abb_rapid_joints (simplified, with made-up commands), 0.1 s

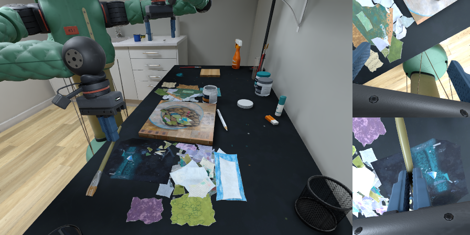R joints 80 27 -83 83 -108 85 -74, 922 -56 919, 18 0 -98, -75 -65 -14, 7. L joints 99 67 -85 131 -79 98 -115, 568 299 1107, 0 0 -100, 0 -100 0, 110. Torso joints 656. Camera 1334 -80 1201, -74 41 -53, 52 85 -5
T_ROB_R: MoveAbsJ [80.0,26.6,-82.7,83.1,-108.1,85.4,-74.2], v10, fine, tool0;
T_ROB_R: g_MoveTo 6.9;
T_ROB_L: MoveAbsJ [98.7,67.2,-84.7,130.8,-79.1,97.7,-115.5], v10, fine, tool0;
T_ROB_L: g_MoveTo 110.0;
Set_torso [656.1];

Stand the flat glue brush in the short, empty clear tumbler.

T_ROB_R: MoveAbsJ [79.3,28.5,-77.9,79.0,-100.5,83.5,-80.0], v300, fine, tool0;
T_ROB_R: g_MoveTo 0.0;
